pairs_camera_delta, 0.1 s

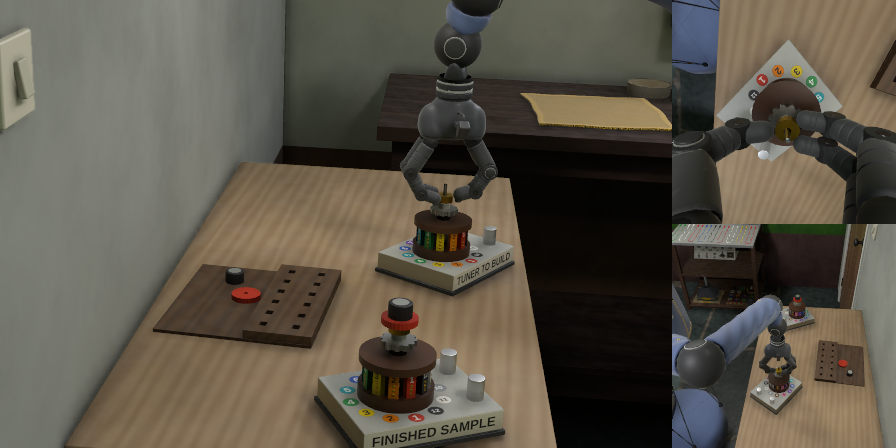R 186 -41 1887, -3 94 34, -100 -1 -9, 22, tips 0 -23 158, 15 23 161, -15 22 160. Base. Camera 718, 4 -94 -33

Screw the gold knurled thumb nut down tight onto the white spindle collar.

position x=+0 y=-1 z=+1 rotation rx=+0.3 ry=-10.8 rz=-3.9 grip=+1 thumb thumb_x=+0 thumb_y=+0 thumb_z=+0 index index_x=+0 index_y=+0 index_z=+0 middle middle_x=+0 middle_y=+0 middle_z=+0
